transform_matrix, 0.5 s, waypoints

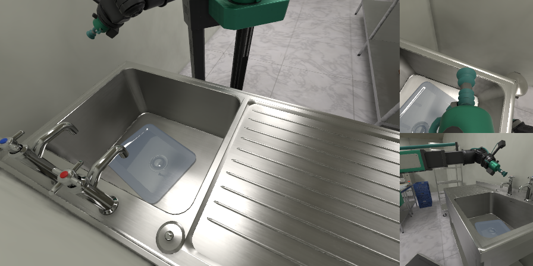R 298 -672 510, -45 -72 -52, -89 30 35, 40. Camera 966 -541 763, -58 18 -79, 34 94 -4
matrix: 0.093 -0.886 -0.455 0.298 -0.624 0.305 -0.720 -0.672 0.776 0.350 -0.524 0.510; gripper: 0.040

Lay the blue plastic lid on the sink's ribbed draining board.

matrix: -0.051 -0.950 -0.309 0.372 -0.853 0.203 -0.482 -0.660 0.520 0.239 -0.820 0.345
